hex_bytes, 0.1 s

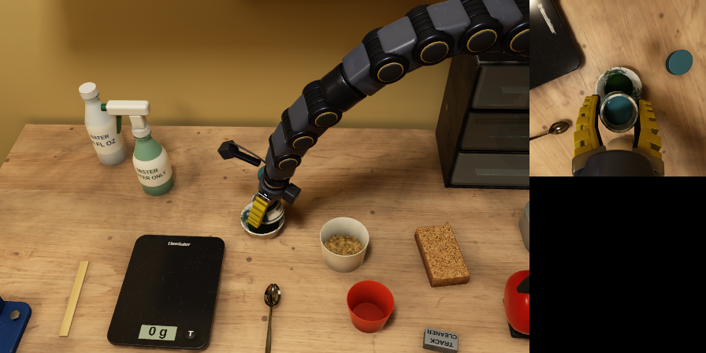R -48 751 621, -23 96 16, 56 -1 83, 47. Camera 824, -5 73 68, 100 7 0

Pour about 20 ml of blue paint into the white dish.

7F67F97FD7FF7E883BA19
